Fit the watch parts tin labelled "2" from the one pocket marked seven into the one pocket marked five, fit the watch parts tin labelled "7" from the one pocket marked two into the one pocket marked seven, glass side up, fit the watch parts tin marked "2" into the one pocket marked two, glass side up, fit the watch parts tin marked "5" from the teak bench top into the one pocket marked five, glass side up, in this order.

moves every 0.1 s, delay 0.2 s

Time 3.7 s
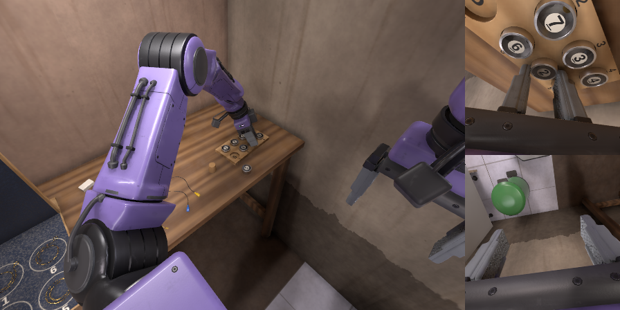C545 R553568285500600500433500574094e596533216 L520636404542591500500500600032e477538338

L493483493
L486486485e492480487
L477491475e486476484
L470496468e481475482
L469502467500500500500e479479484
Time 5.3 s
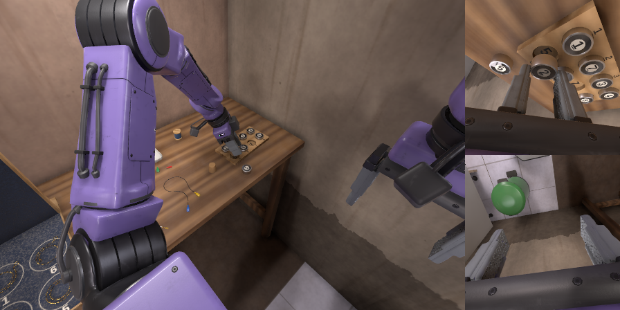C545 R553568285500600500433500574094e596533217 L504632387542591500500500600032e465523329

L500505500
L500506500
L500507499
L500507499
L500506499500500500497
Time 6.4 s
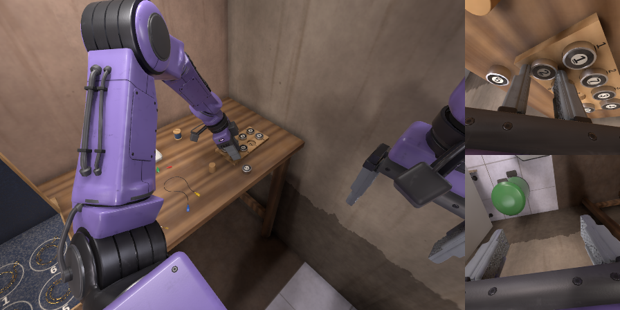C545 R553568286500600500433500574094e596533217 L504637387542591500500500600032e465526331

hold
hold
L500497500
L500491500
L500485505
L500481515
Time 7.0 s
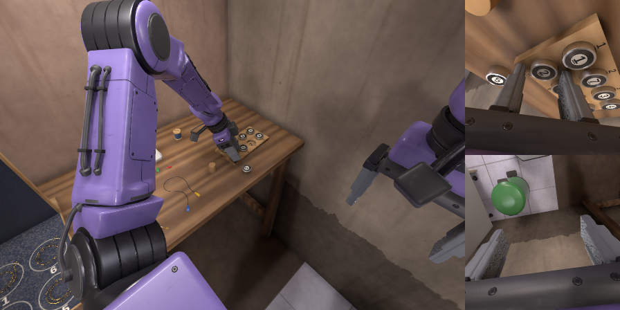C545 R553568285500600500433500574094e596533216 L504637387542591500500500600043e465526331

L500483527
L500491538
L500501537
L500507529e507520516
L500507516
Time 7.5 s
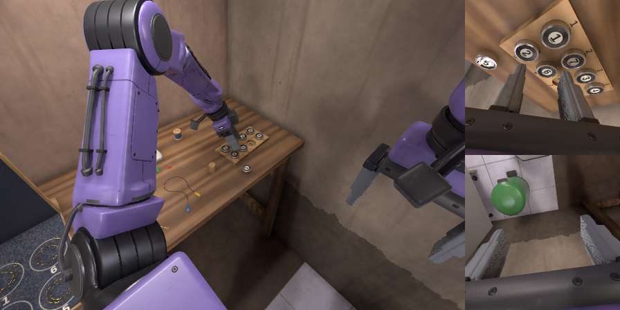C545 R553568286500600500433500574094e596533217 L504630395542591500500500600043e466527332

L500504506
L500501501
hold
hold
hold
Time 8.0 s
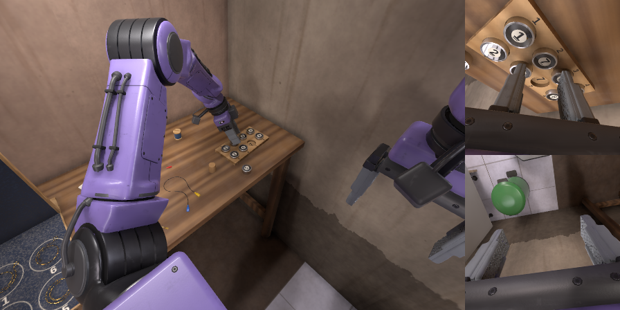C545 R553568286500600500433500574094e596533217 L504632403542591500500500600043e467532337

L500504500
L500508500
L500510500
L500510500
L500507500
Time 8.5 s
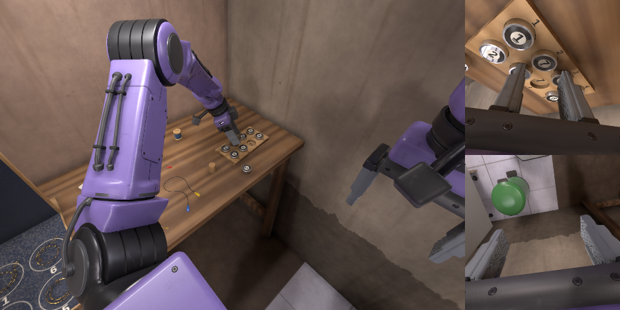C545 R553568286500600500433500574094e596533217 L504633403542591500500500600043e467533337

L500505499
hold
hold
L500500500
L500500500500500500487
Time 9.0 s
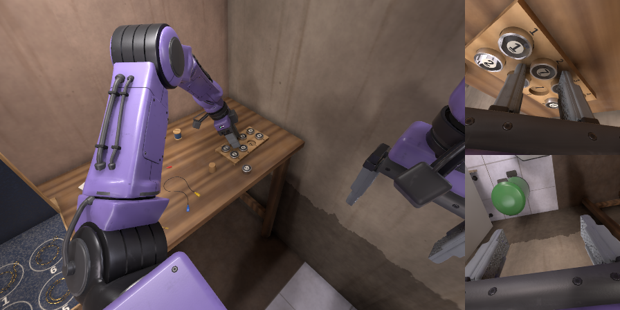C545 R553568285500600500433500574094e596533217 L504637403542591500500500600043e467535338

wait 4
L500499500500500500497
hold
hold
L500500500
L500499500
L500496500
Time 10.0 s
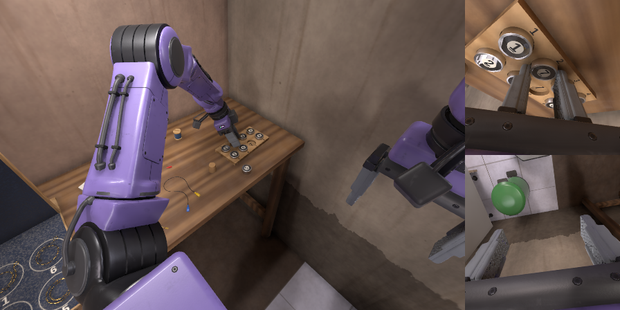C545 R553568285500600500433500574094e596533217 L504636403542591500500500600032e467535338

L500491500
L500485499
L502482499
L512482500
L523486501
L535493502
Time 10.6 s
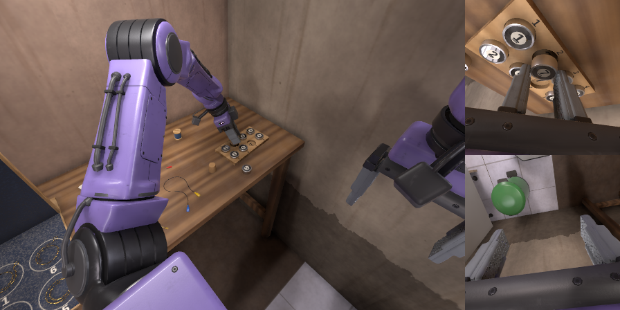C545 R553568285500600500433500574094e596533216 L504633403542591500500500600032e467532336

L539502502
L532508502
L520510501
L509507500
hold
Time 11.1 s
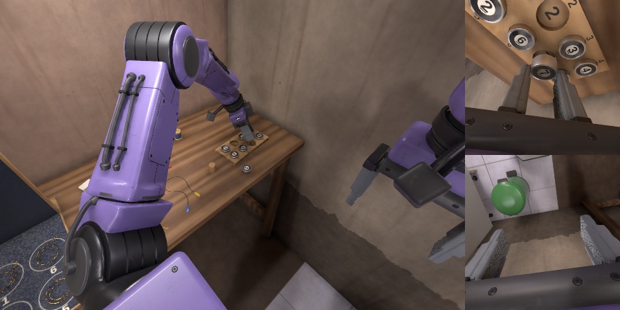C545 R553568285500600500433500574094e596533217 L516629403542591500500500600032e474534336

hold
hold
L500505500
L500509500
L500510500e504505502
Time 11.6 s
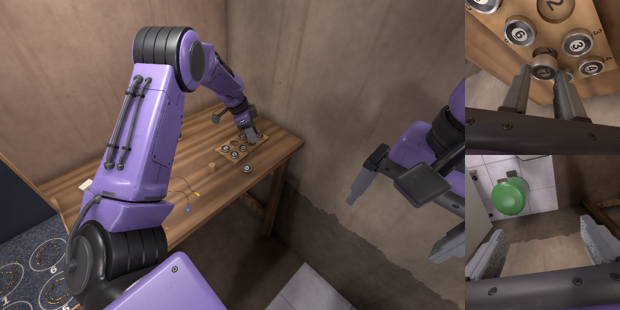C545 R553568285500600500433500574094e596533217 L520632404542591500500500600032e476535337

L500508500
L500507500
L500508499
L500506500
hold
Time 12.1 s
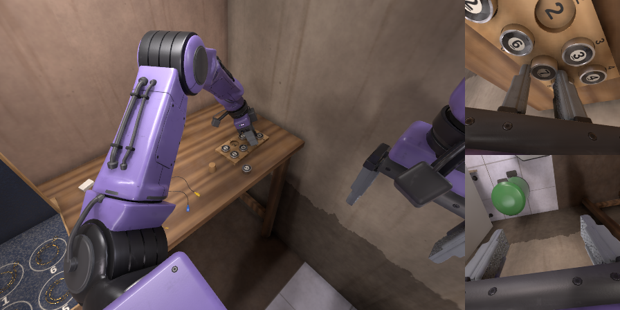C545 R553568286500600500433500574094e596533217 L520636404542591500500500600032e477537338

hold
hold
L500501500500500500511
hold
hold
hold
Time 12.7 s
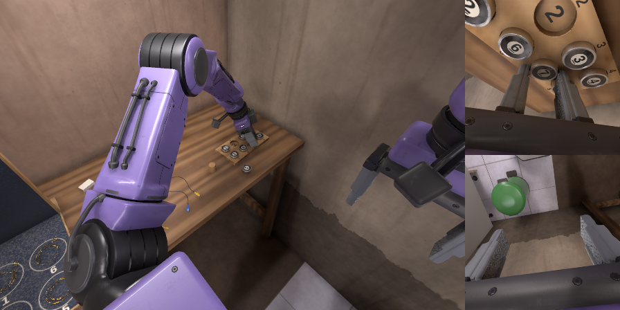C545 R553568286500600500433500574094e596533217 L520637404542591500500500600043e477538339

L500497500
L500492500
L497485496
L491482490
L482483481
L473488471
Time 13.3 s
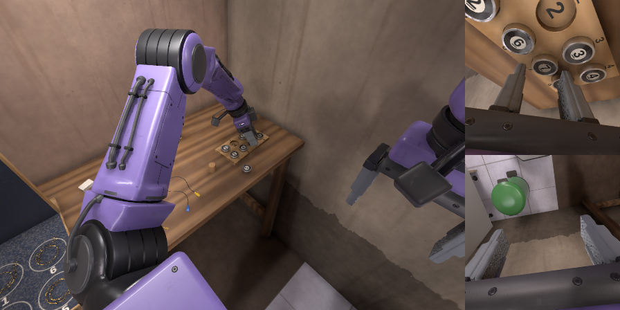C545 R553568285500600500433500574094e596533216 L519634403542591500500500600043e476536337

L469494467e480474481
L469501467
L475505474
L484508482
L491507490
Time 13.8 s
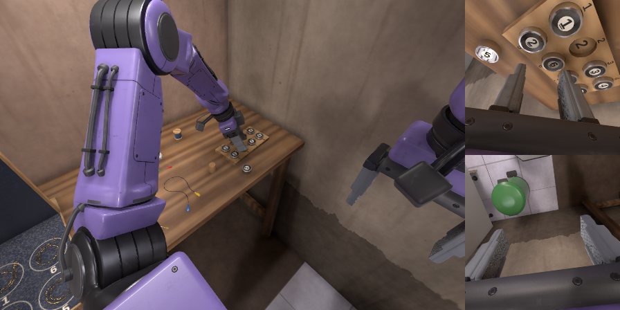C545 R553568286500600500433500574094e596533217 L507630390543591501500499600043e468525330

hold
hold
hold
L500504500
L499508500
L499511500
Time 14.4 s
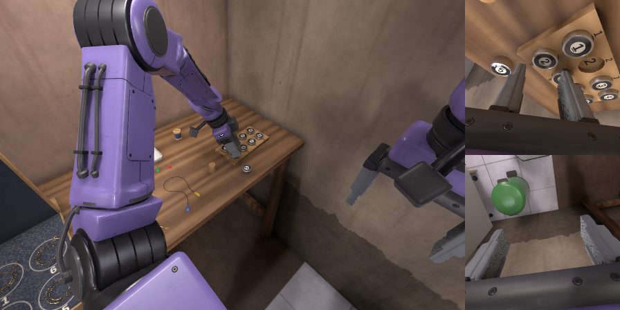C545 R553568285500600500433500574094e596533216 L504632387542591500500500600043e465523329

L499510500
L500507500
L500504500
hold
hold
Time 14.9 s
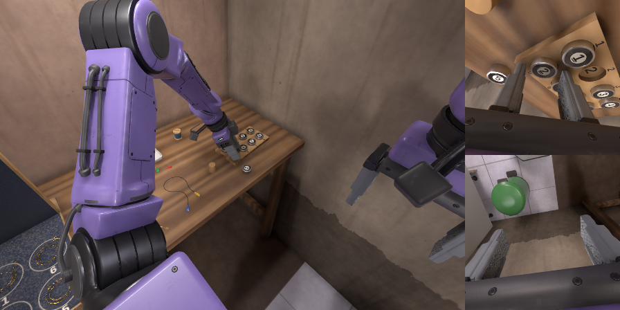C545 R553568285500600500433500574094e596533216 L504636387542591500500500600043e464525331

hold
L500500499500500500487
hold
hold
hold
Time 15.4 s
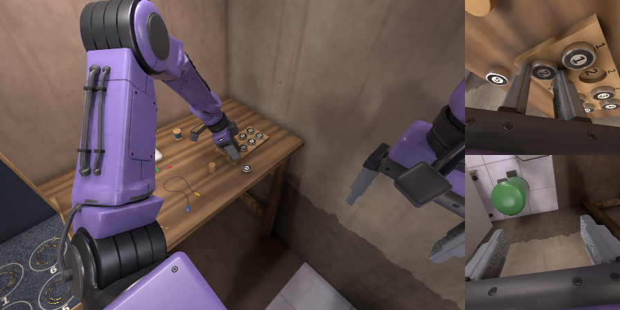C545 R553568285500600500433500574094e596533216 L504636387542591500500500600032e464526331

L500500500500500500497
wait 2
L500495500
L500490500
L500485500
L500483501
L500482511
L500485523
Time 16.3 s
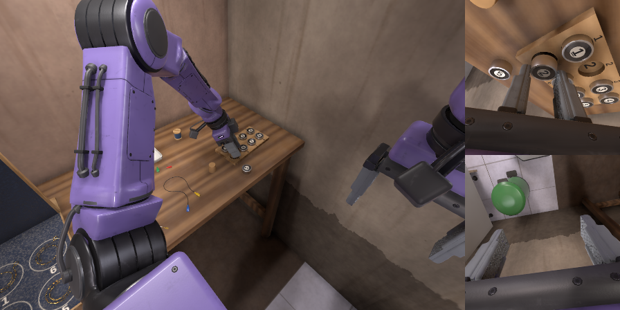C545 R553568285500600500433500574094e596533216 L504633387542591500500500600032e464524330

L500494534e508514514
L500502538
L500508532
L499510521
L499507509
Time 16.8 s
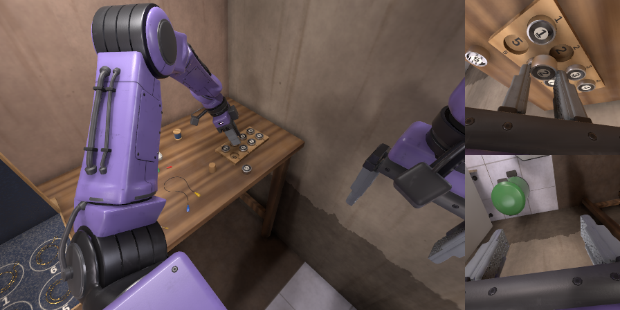C545 R553568285500600500433500574094e596533217 L504629397542591500500500600032e467528333

hold
hold
hold
hold
L501503501
L502505501
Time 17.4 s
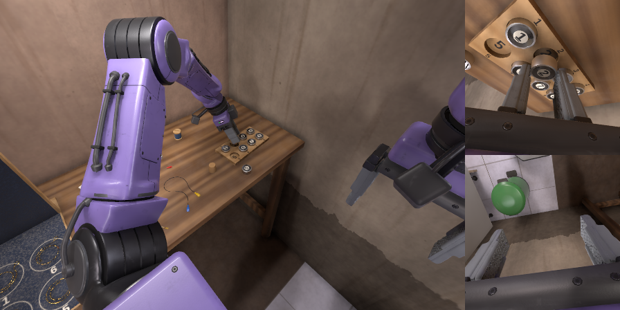C545 R553568286500600500433500574094e596533217 L503632403542591500500500600032e467532336

L502506501
L501506500
L501506500
L500507500
L500507500
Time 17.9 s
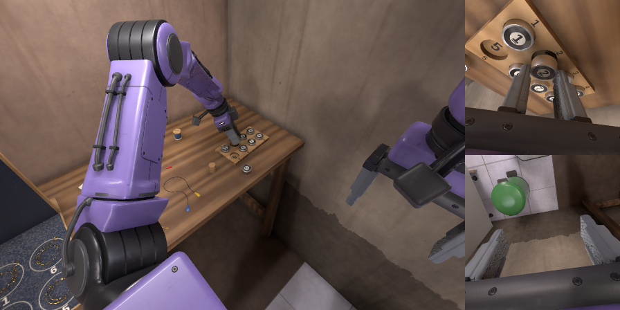C545 R553568285500600500433500574094e596533216 L504634403542591500500500600032e467533337

L500507499
L500506500
L500503500
hold
hold
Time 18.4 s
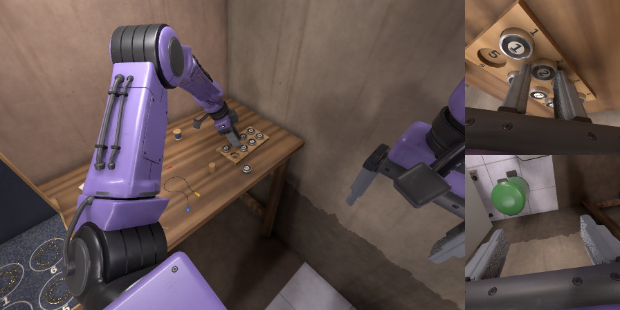C545 R553568285500600500433500574094e596533216 L504637403542591500500500600032e467535338

L500500500500500500511
hold
hold
hold
L500499500
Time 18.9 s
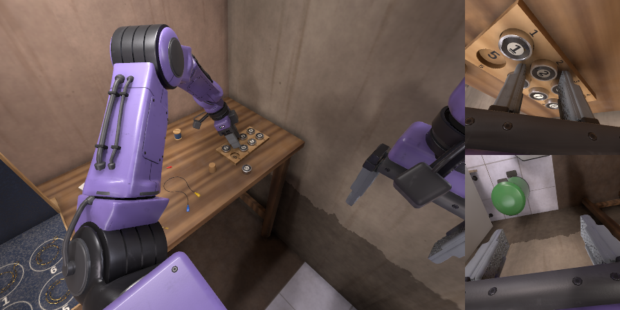C545 R553568285500600500433500574094e596533216 L504637403542591500500500600043e467535338

L500494500
L500489498
L503485490
L506485480
L510488467
L514492457e505474476
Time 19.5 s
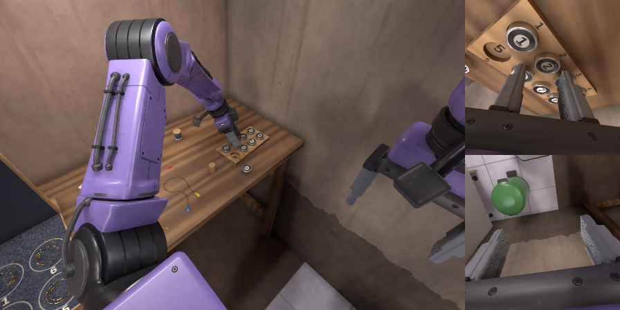C545 R553568285500600500433500574094e596533216 L504634402542591500500500600043e467533337

L515496450
L516500449
L514503454
L512506462
L508506473
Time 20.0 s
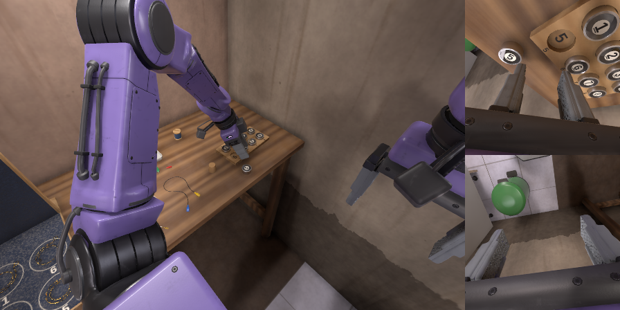C545 R553568286500600500433500574094e596533217 L510630383542591501500500600043e468521326

L505506483
L502504491
hold
hold
hold
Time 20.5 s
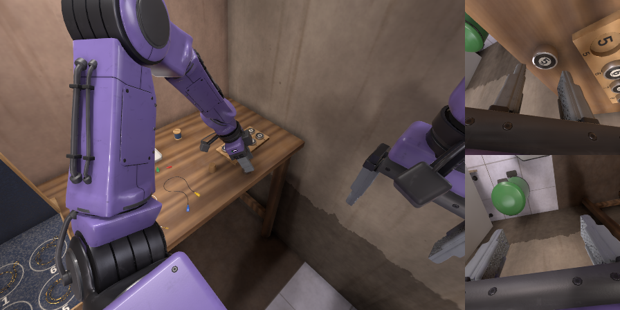C545 R553568285500600500433500574094e596533217 L514633371542591500500500600043e467518323

L500504501
L501508501
L501511501
L500510501
L500507500
L500504500
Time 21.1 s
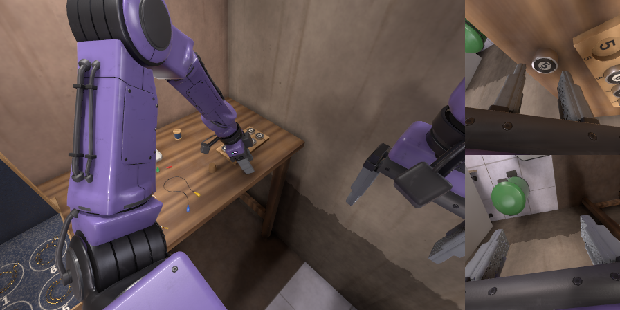C545 R553568285500600500433500574094e596533217 L514635371542591500500500600043e468520325

hold
hold
L500500500
L500500500500500500487
hold
hold
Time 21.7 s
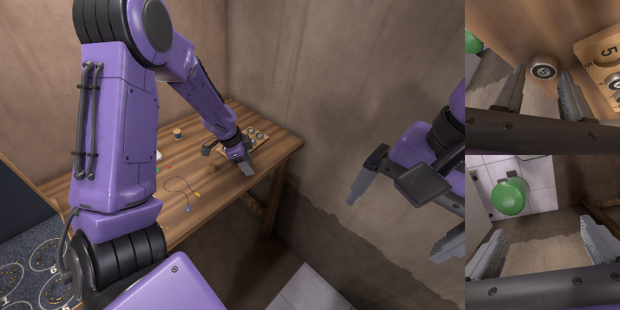C545 R553568285500600500433500574094e596533217 L514637372542591500500500600043e467521326

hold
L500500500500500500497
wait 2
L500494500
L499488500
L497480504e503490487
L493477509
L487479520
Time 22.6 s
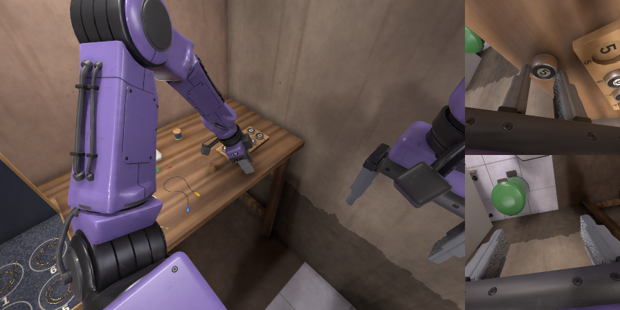C545 R553568285500600500433500574094e596533216 L514636372542591500500500600032e467520325

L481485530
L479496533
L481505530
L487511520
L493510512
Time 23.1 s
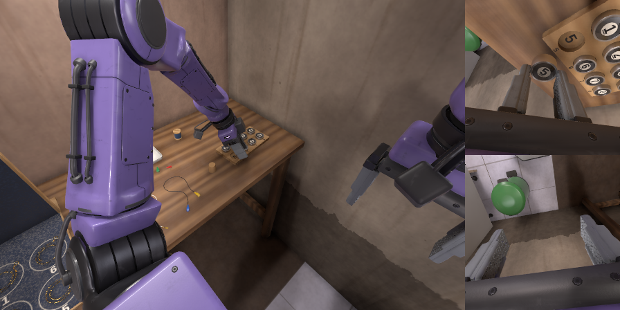C545 R553568286500600500433500574094e596533217 L508628381542591500500500600032e466519324

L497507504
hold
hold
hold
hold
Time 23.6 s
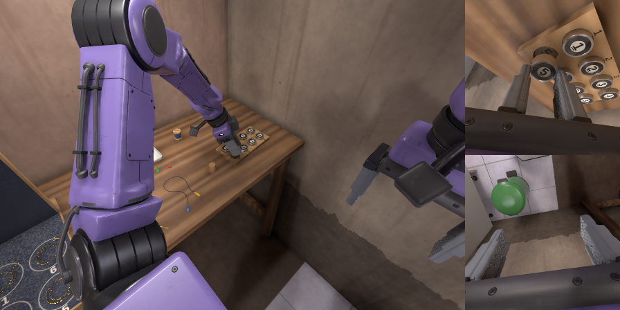C545 R553568285500600500433500574094e596533216 L504631387542591500500500600032e464523329

L500499500500500505500
L500498501500500510500
L501499501501500513500
L502501500501500512500
L502502500500500508500
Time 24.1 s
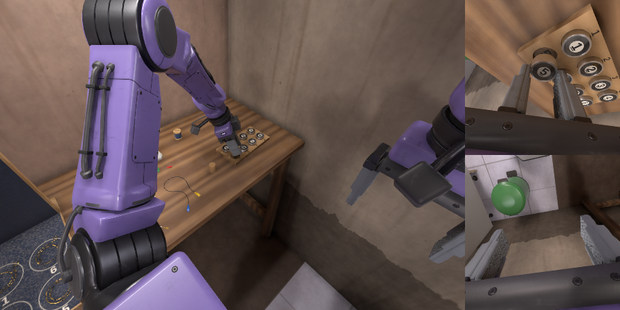C545 R553568285500600500433500574094e596533216 L504631387535593500500500600032e469523328

L500501500
hold
hold
hold
L500504500e504501501
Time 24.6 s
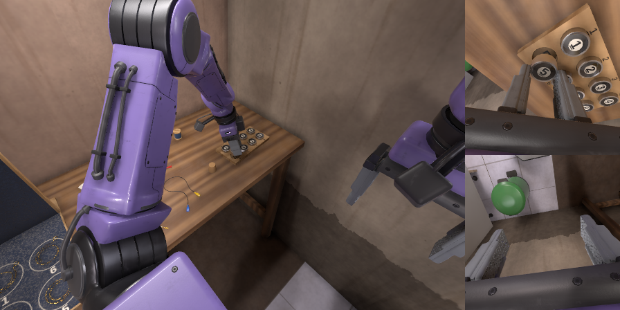C545 R553568285500600500433500574094e596533216 L504632387527596500500500600032e477523326

L500508500
L499510500
L500509500
L500508500
L500507500
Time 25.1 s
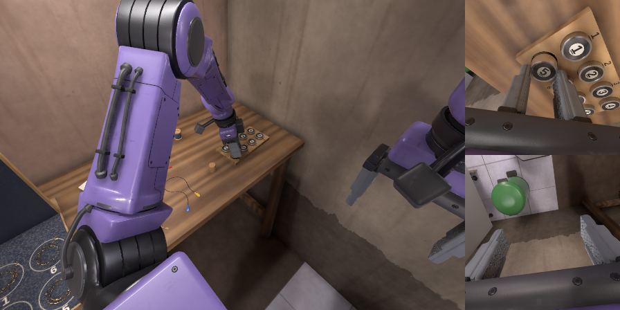C545 R553568285500600500433500574094e596533216 L504635387527596500500500600032e477524327

hold
L500502500
hold
hold
L500500499500500500511
hold
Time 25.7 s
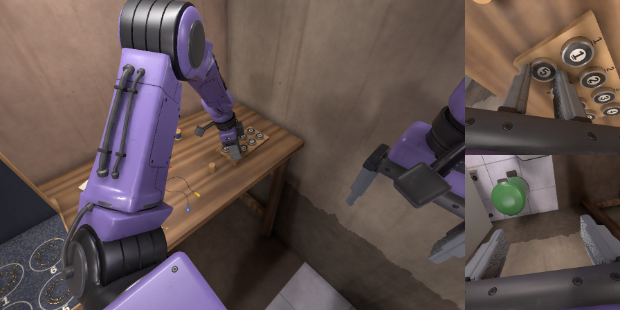C545 R553568285500600500433500574094e596533217 L504637387527596500500500600032e478525328

hold
L500500500
L500497500
L500491500
L499482501500500500527
L496473501
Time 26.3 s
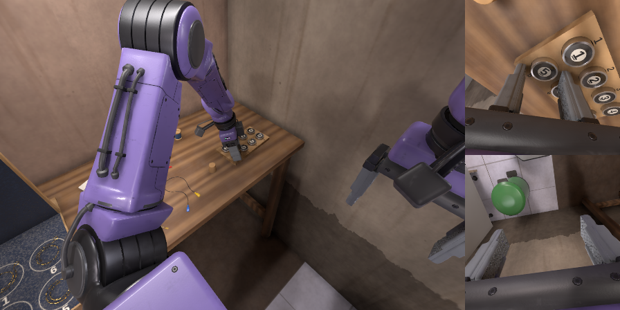C545 R553568285500600500433500574094e596533216 L504636387527596500500500600043e477525328

L489464503
L479457507
L473455509e486485484
L471458510500500500500e486488487
L475466509e489491490
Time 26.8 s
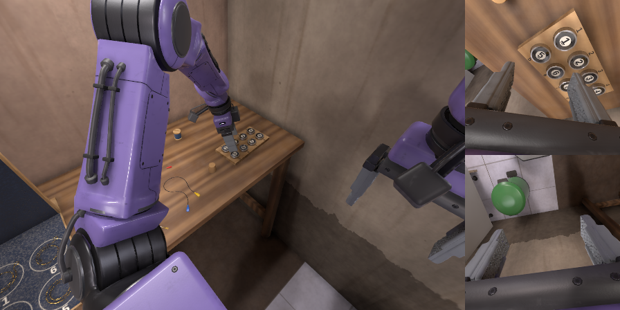C545 R553568286500600500433500574094e596533217 L499622389527596500500500600070e474519323

L482475507
L490485503
hold
L499498500
hold
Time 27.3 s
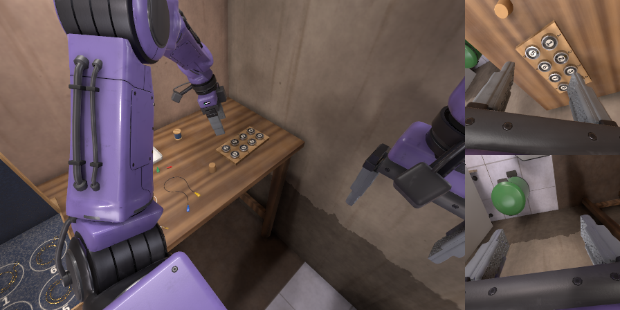C545 R553568285500600500433500574094e596533217 L491609392527596500500500600070e469515318

hold
L500500500
hold
hold
hold
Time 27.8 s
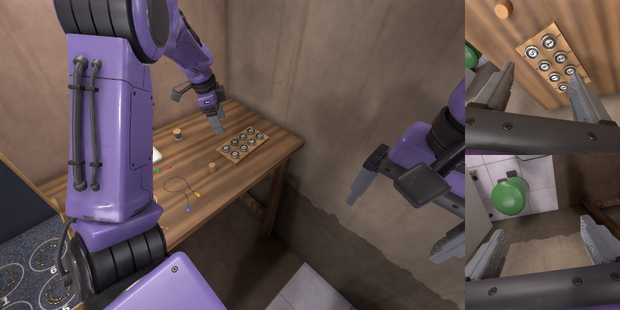C545 R553568285500600500433500574094e596533217 L490609392527596500500500600070e469515318

hold
hold
hold
hold
hold
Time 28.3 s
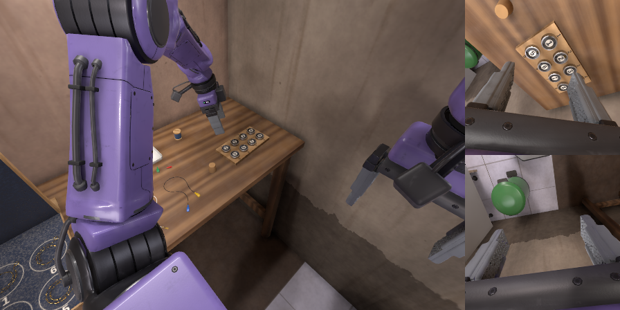C545 R553568285500600500433500574094e596533217 L490609392527596500500500600070e469515318

done
